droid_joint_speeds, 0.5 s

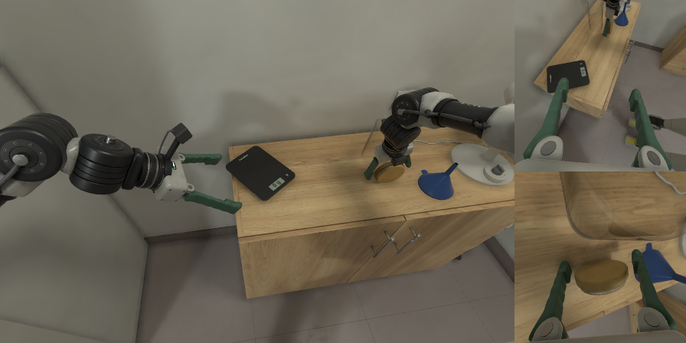R joints 90 39 -97 55 -61 -23 -77, 649 -551 47, 17 -34 -93, 0 -94 34, 124. L joints 69 33 -52 117 -64 -20 -111, 503 14 272, 25 -71 -65, -97 -24 -10, 124. Torso joints 532. Camera 153 -11 731, 63 -9 -77, -15 -99 0

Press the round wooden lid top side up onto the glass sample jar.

[0.00, 0.00, 0.00, -0.01, 0.00, 0.00, 0.00, 0.42, 0.00, 0.00, 0.00, 0.00, 0.00, 0.00, 0.00, 0.00, 0.000]
